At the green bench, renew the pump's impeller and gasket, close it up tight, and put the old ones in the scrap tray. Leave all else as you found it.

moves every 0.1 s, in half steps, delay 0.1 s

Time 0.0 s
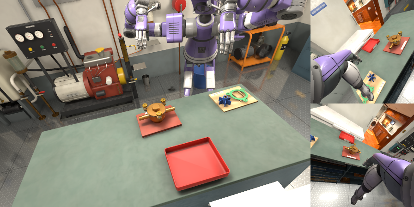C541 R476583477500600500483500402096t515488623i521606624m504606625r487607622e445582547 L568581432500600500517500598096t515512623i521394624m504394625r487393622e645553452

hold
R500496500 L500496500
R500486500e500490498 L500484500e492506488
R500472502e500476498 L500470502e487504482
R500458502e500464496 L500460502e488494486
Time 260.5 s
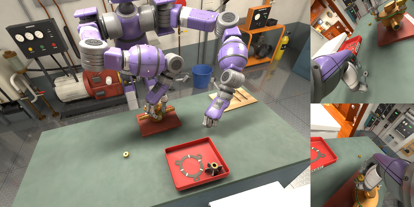C541 R489623373500600500431500428029t515524624i524569626m506569625r490540566e437552380 L547646371500600500569500572015t517475607i517432607m507457575r490460566e576564451

R500500500500386500500
R500500502500388500500
R500500502500390500500
R500500500500390500500
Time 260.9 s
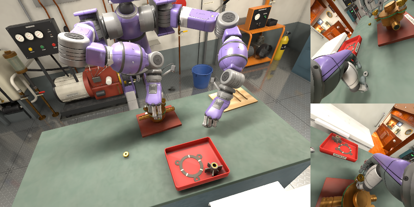C541 R489623373500600500506500400029t515524624i524569626m506569625r490540566e422544378 L547646371500600500569500572015t517475607i517432607m507457575r490460566e576564451

R498500500502386500500
R498500500502386500500e412472505
R500500500502388500500
R500500500502392500500e474446511
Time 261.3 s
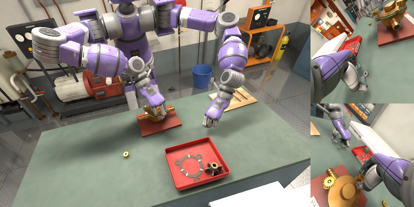C541 R489624374499600500579501438029t515524624i524569626m506569625r490540566e405538378 L547646371500600500569500572015t517475607i517432607m507457575r490460566e576565451

R502496496500426498500
R502496494500470496500
hold
hold
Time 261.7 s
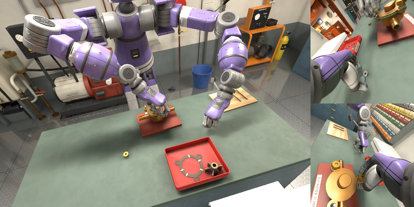C541 R489623373500600499595500468029t515524624i524569626m506569625r490540566e404532380 L547646371500600500569500572015t517475607i517432607m507457575r490460566e576564451

Rt500501500i500498500m500499500
R502500498t500504500i500494500m500495500
Re494510498
R500500500500502500500t500504500i500494500m500495500
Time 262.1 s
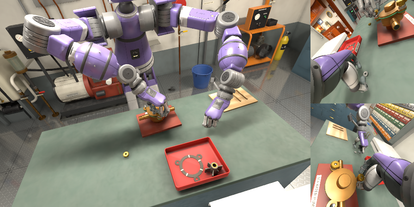C541 R489623373500600500595500467024t515527624i524565626m506566625r490540566e404532380 L547646371500600500569500572015t517475607i517432607m507457575r490460566e576564451

Rt500504500i500494500m500495500e490514496
R500500500500502500500t500504500i500499500m500500499e490514498
Rt500502499i499496499m500498499e492514498
R498500500500508500500t501510497i498493498m500495498r500501499e490518498
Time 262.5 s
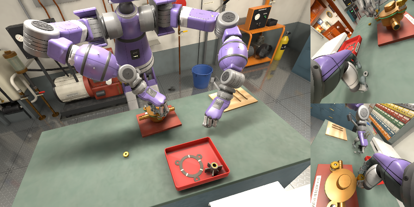C541 R489623373500600500594500466019t515529624i524563626m506564625r490540566e402536379 L547646371500600500569500572015t517475607i517432607m507457575r490460566e576564451

R500502500500544502500t502517494i498489496m500490496r500500497
R500502500500584502500t502520494i498487496m499489496
R498500500500608500500t503520494r500500497
R498498498498612498500r500500497e566534490
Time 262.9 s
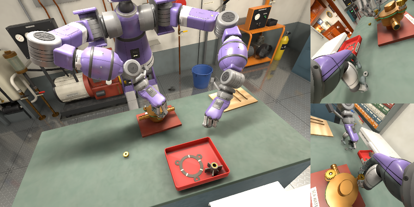C541 R489623373499600501573501432016t515531624i525562626m506562625r490540563e402543378 L547646371500600500569500572015t517475607i517432607m507457575r490460566e576564451

R500500498498614500500e590520493
R500500498498612500500t501519493i497487495r500501497e604512502
R500500498498612500500
R498500498500612502500
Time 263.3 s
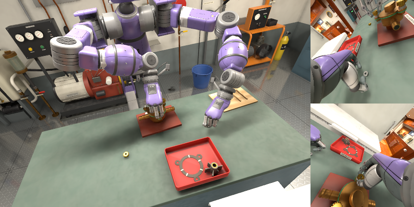C541 R489623373501600500499500400015t516531624i524561626m505561625r490541559e419548377 L547646371500600500569500572015t517475607i517432607m507457575r490460566e576564451

R498498500500614502500i498489496r500501497e583524517
R498500500500614502500e585488523
R498500500498610502500e571478524
R498498500498614500500
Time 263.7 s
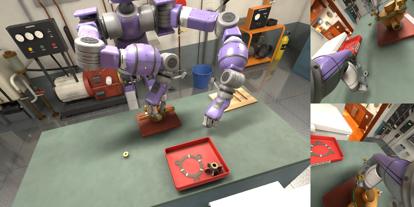C541 R489623373500600500419500442015t516531624i525561625m505561625r490542556e441550382 L547646371500600500569500572015t517475607i517432607m507457575r490460566e576564451

R498498500500612500500e528548513
R498498500500614500500
R498498500500612500500
R498498502500610500500
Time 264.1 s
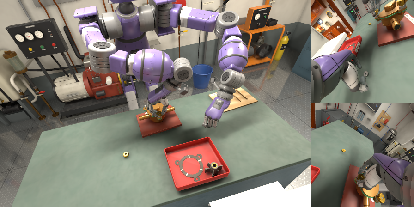C541 R489623373500600500400500509015t516531624i525561625m505561625r490542556e445557384 L547646371500600500569500572015t517475607i517432607m507457575r490460566e576564451

R498498502500614500500
R498500502500614500500e476502489
R498498500500612500500e455488482
R500498500498614498500t500521493m501493497r500501500
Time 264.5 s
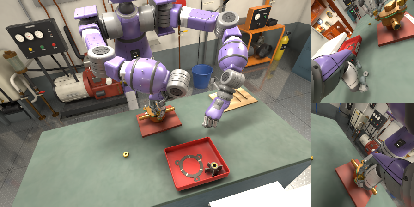C541 R489623373499600500448499586015t515530624i525560625m505560625r490542556e441561383 L547646371500600500569500572015t517475607i517432607m507457575r490460566e576564451

R500498500498612498500
R498498500500612498500
R500498500500612498500
R500498502500612498500
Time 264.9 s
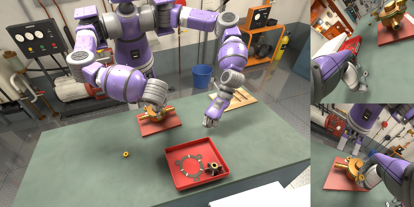C541 R489623373499600500528501596015t513530624i525560625m507562625r490543556e421562378 L547646371500600500569500572015t517475607i517432607m507457575r490460566e576564451

R500498500500612498500t504520493
R500498500500608498500
R500498500502570498500
R500498502502530498500
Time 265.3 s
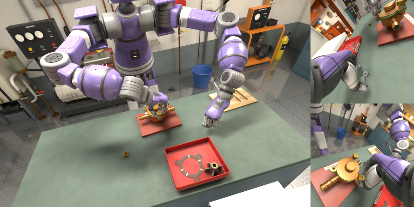C541 R489623373500600500584500555015t514531624i525560625m507562625r490543556e402560378 L547646371500600500569500572015t517475607i517432607m507457575r490460566e576564451

hold
hold
Rt503517495i497491497m499492497
Rt501506499i499497499m500497499
R500500500t500499500i500501500m500501500
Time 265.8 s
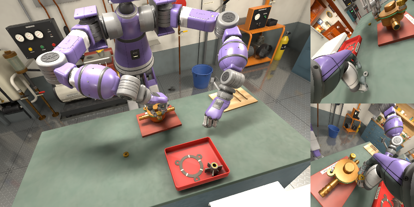C541 R489623373501600500585499552015t514530624i525560625m507562625r490543556e401560378 L547646371500600500569500572015t517475607i517432607m507457575r490460566e576564451

R500500500498492502500t500499500
R500500500498454502500t500499500i500502500m500502500
R500500498500412500500t500498500i500502500m500502500
R500502500502390500500t500496500i500506500m500505500r500500501
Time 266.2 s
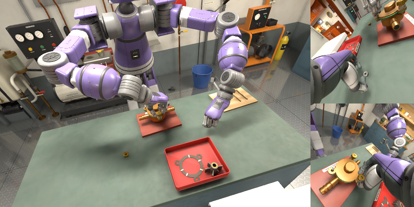C541 R489623373500600499578501563020t514528624i525562626m506564626r490543556e404561378 L547646371500600500569500572015t517475607i517432607m507457575r490460566e576564451

R500500500500386500500t501496500i500506500m500505500r500498505
R500500500500388502500t501498500i499505500m500503500r500497506
R500500500498386502500i499502500r500498507
R500500500498386502500r500499505
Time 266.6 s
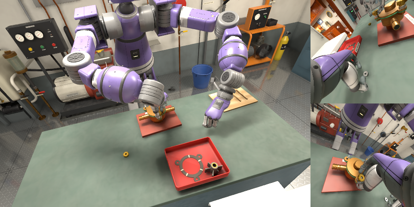C541 R489623373501600501497499600029t514525624i524569626m506569626r490540561e432562380 L547646371500600500569500572015t517475607i517432607m507457575r490460566e576564451

R500500498498388502500
R500498498498388502500r500500502
R500498498498388502500
R500500500498384500500e520488507
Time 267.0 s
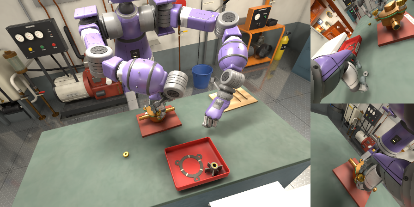C541 R489623373501600501424500565029t514525624i524569626m506569626r490540565e445559384 L547646371500600500569500572015t517475607i517432607m507457575r490460566e576564451

R500500500498388500500
R500502500500386500500e486492492
R500500498500386502500
R500500498500386500500
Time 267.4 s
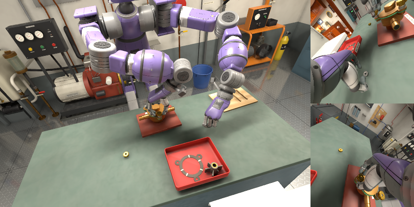C541 R489624373500600501401500487029t514525624i524569626m506569626r490540566e443557383 L547646371500600500569500572015t517475607i517432607m507457575r490460566e576564451

R500498500500388500500
R500500502500390500500
R500500500500388500500
R498500500500388500500
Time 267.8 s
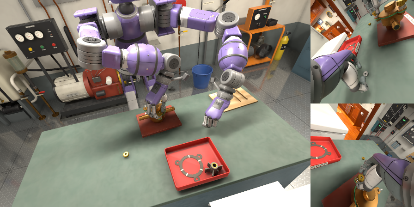C541 R489623373500600500442500419029t514525624i524569626m506569626r490540566e434549379 L547646371500600500569500572015t517475607i517432607m507457575r490460566e576564451

R498500502500386500500
R500500502502388500500
R500500502502388500500
R500500500500388500500
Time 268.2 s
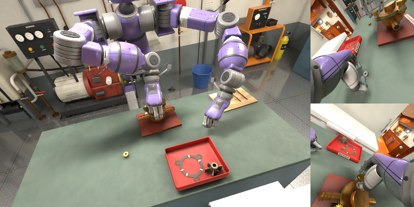C541 R489623373500600500521500402029t514525624i524569626m506569626r490540566e416542377 L547646371500600500569500572015t517475607i517432607m507457575r490460566e576564451

R500500498500386500500
R500500500502390500500e440462510
R500500500502398500500
R502498496502432498500
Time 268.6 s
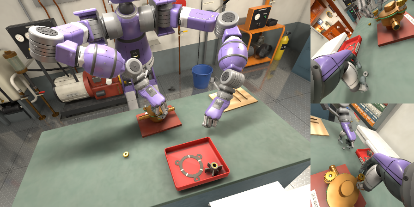C541 R489624374499600500586501449029t515525624i524569626m506569626r490540566e404534379 L547646371500600500569500572015t517475607i517432607m507457575r490460566e576564451

hold
R500500496502498498500
hold
hold
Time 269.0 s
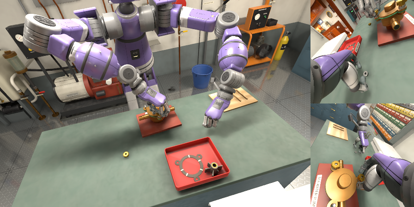C541 R489623373500600500595500468029t514525624i524569626m506569626r490540566e404532380 L547646371500600500569500572015t517475607i517432607m507457575r490460566e576564451

Rt501502500i500497500m500497500 L498504498
Rt501504500i500494500m500494500 L494512498
R500500500500502500500t500504500e494508498 L494522498
Rt500504500i500494500m500494500e490516496 L498528498
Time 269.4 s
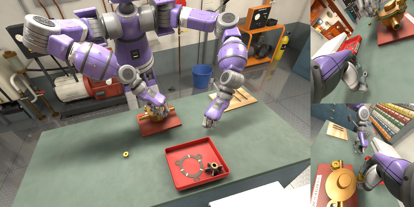C541 R489623373500600500594500467023t515527624i524565626m506565626r490540566e404532380 L546648371500600500569500572015t517475607i517432607m507457575r490460566e576566450

R500500500t500504501i500494500m500499500 L500526500
R500500500500502500500t500501500i500499499e492514496 L500520500
Rt501507498i499496498m500495498r500500499e490518498
R498502500500508502500t501515495i498493497m499491496r500500497 L498504500
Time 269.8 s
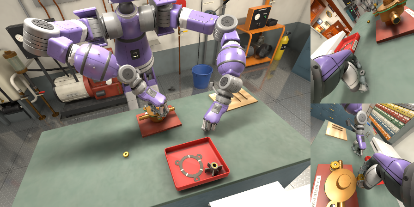C541 R489623373500600500594500466019t515529625i524562626m506564626r490540566e403535379 L546652371500600500569500572015t517475607i517432607m507457575r490460566e575568450

R500502500500544502500t502515495i498491497
R500500500500584500500t501515495i498490497m499490496r500500497
R500498498498606498500t502515495r500500497 Li500499501
R500498498498614500500t502517494i498489497m500489496
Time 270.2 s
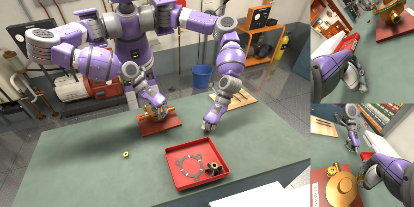C541 R489623373500600501573501431017t515531624i524563625m506563625r490540562e404545377 L546652371500600500569500572015t517475606i517432607m507457575r490460566e575568449

R500498498498612500500t502519494r500500497e588522495
R500498498498612500500r500501497e602510503
R498498498498614500500
R498498498500614502500
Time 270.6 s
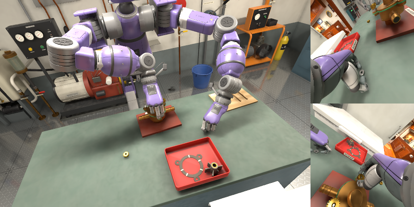C541 R489623373501600500499500400016t515530624i524562625m506562625r490541559e424550377 L546652371500600500569500572015t517475606i517432607m507457575r490460566e575568449

R498500500500612502500r500501498e581522517
R498500500500612502500e583490523 Li499498501
R498498500500612502500e575476525
R498498500500612500500t501520493m500491496r500501499 Li499498502
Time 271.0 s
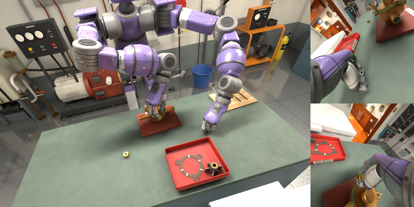C541 R489623373500600500426500433016t515530624i524562625m506562625r490542557e440550382 L546652371500600500569500572015t517475606i517432607m507457575r490460566e575568449

R498498500498614500500e532548513
R498498500500612500500
R498498500500612500500
R498498500500612500500
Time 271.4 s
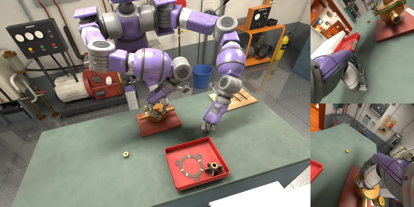C541 R489623373500600500400500509016t515530624i523561625m507562625r490543556e446559384 L546652371500600500569500572015t517475606i517432607m507457575r490460566e575568450

R498498502500614500500 Li499497502
R498498502500612500500e476502489
R498498500500612500500e457488481
R500498500500612498500
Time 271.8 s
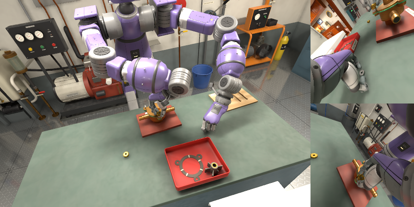C541 R489624373499600500432500573017t514529624i523560625m507561625r490543556e444562384 L546652371500600500569501572015t517475607i517432608m507457575r490460566e575568450

R502498502500614498500t504521493i499493497
R502498502500614498500t504515495i500496498m499493497 Li499497501
R502498500500614498500t504514496i500497499
R502498500500616500500t505516495i499496499m499491496
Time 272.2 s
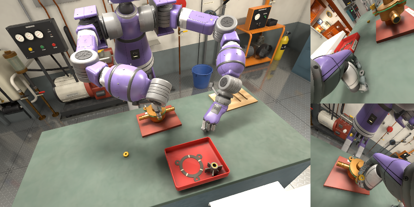C541 R489624373500600500507500600016t512530624i524559625m507563626r490543556e427562379 L546652371500600500569501572015t517475607i517432608m507457575r490460566e575568450

R500500500500616500500t506518494i498494498 Li499497502
R500500500500608498500t508520493i498492497m499491496
R498498502502572498500t510520494i498491497
R498498502502528498500t512519494
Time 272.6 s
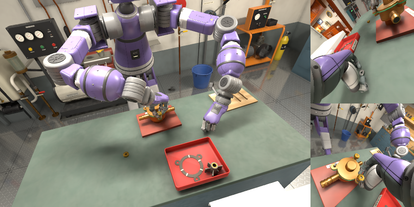C541 R489623373500600499578501563014t508531623i524560625m506561625r490543556e404561378 L546652371499600500569501572016t517475607i517431608m507457575r490460566e575568450

Rt514519494
hold
Rt515519494i497491497
hold
Rt516519493i497490496
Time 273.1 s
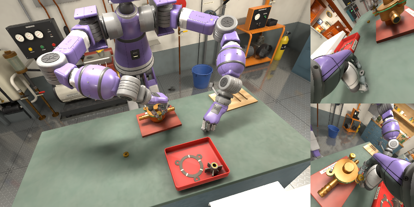C541 R489623373501600501585499552013t508532623i524560625m505560624r490543556e401560378 L546652371500600500569501572016t517475607i517432608m507457575r490460566e575568450

hold
Rt518520493
hold
Rt514516495i498491497m500494498 Lt501498500i500500501
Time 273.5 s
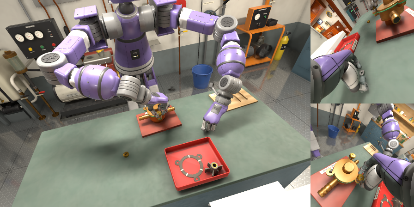C541 R489623373501600501585499552014t508532623i524561625m505560624r490543556e401560378 L546652371500600500569501572016t517475607i517432608m507457575r490460566e575568450

Rt505506499i499497499m500498499 Lt501495500i501504500
R498500504498498502500t499500500i500501500m500501500 L502502502500498498500i500505500
R498498502t500499500m500501500 Li500505500
R498494502t501499500i500502500m500502500 L500502502500500500500i500505501
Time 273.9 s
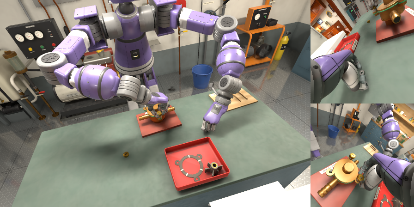C541 R489623373501600500585499553016t507531623i524562625m505561625r490543556e401560378 L546652370500600500569500573010t518471606i518435607m507457575r490460566e575568450

R496482498500492502500t501498500i500502500m500502500 Lt500499500i501504501
R494472494500482502500t502496500i500505500m500505500r500500501 Lt500498500i501505500
R488470488500458502500t504495501i500506500m501506500r500499505 Lt500497500i501505500
R481474483498436500500t505496501r500497506 Lt500500499i500501499
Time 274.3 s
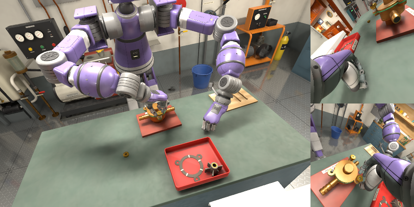C541 R488620373500600500582500558022t508528623i524565625m505564625r490543556e402559378 L546652371500600499569501573006t518469607i518440608m507457575r490460566e575568450

R475482477500412500500t505498501r500497507 Lt500498498i500502498m500500498r500500498
R473492473500396502500r500499505 L502502502t500497498i500503498m500500497r500500497
R471500473500386502500t502500500r500500504 L502494502t500496499m500500497
R471500473500386500500 L502482500m500500497r500500497
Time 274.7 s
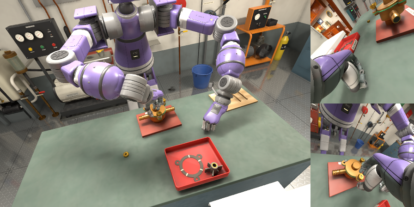C541 R484616368500600500536500593030t514524624i524569625m506569625r490540564e414559377 L546653371500600499569500573005t518468606i518440607m507457573r490460565e575568450

R469500473500388502500t501500500 L500460500i501504499m500500497r500500497
R469500471498388502500e568468512 L498440500m500500497
R469500471498386502500e550452510 L500422500m500500497r500500497
R469498471498388502500e528444507 L500414500
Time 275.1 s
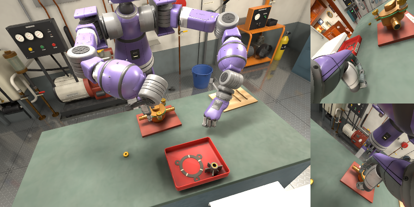C541 R476616362501600501446500584030t515524624i524569625m506570625r490540566e433553379 L546643371500600499569500573004t518468606i518440608m507457569r490460561e577562452

R469500473498388502500e506448504 L496412500m500500497r500499498e510452514
R469500471498390502500 L488418502500498500500
R469500471498388500500 L470430507500494500500
R469502471500388500500 L448450512502490500500m500499499r500499499
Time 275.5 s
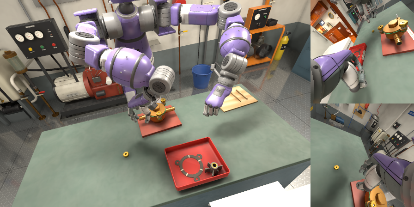C541 R470616356500600500402500518030t515524624i524569625m506570625r490540566e430544379 L545625371500600499568501574004t518468606i519440608m507457566r490459559e579552456

R469500473500390500500 L425472517502484500500
R469500473500388500500 L405488521500480500500
R469500475500390500500 L395498524500478502500e487472472
R469500475500390500500 L391500526500478502500e485482464
